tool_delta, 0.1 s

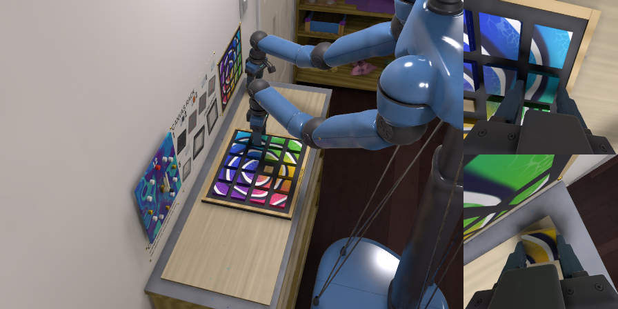R 24 1256 1683, -11 99 9, 61 0 79, 50. L 34 1248 1334, 0 100 0, 30 0 95, 56. Base. Camera 1299, -4 71 71, 100 6 0

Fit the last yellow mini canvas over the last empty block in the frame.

R488485485499500505494 L501481486500500500538 B500500500
